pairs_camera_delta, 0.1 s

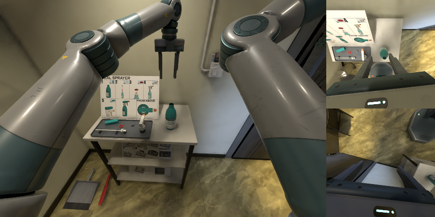R 535 -100 359, 17 78 60, -98 15 9, 128. L 25 -172 573, -1 81 59, 99 -5 9, 62. Base. Head 3 35. Camera 1321, 0 -81 -58

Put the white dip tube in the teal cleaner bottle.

R: position x=-7 y=+0 z=+21 rotation rx=+0.9 ry=+3.3 rz=-11.5 | L: position x=-26 y=+24 z=+5 rotation rx=-0.6 ry=-5.8 rz=-4.8 grip=-22 | base forward=+0 left=+0 turn_left=+0.0
